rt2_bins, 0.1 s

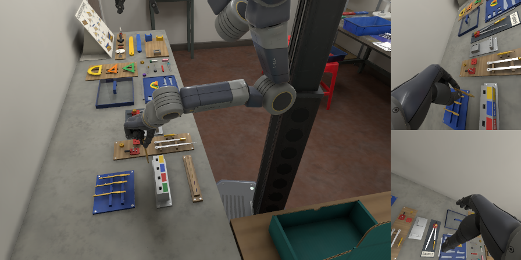R 426 -43 469, 0 0 -100, 100 0 0, 96, tips 15 -12 123, 21 106 124, 4 106 125, -13 107 122, -28 104 102. L 388 222 143, 11 4 -99, -76 64 -6, 0, tips 15 -39 124, 16 -55 125, 6 -43 71, -10 -41 63, -22 -39 57. Base. Camera 187 850 700, 5 -78 -62, -100 -7 0

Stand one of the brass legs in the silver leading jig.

0 128 128 128 128 128 128 0 128 128 128 128 128 128 128 128 128 128 128 128 128 128 128 123 123 128 125 124 98 255 128 128 128 128 128 128 128 128 128 128 128 128 128 128 128 128 128 128
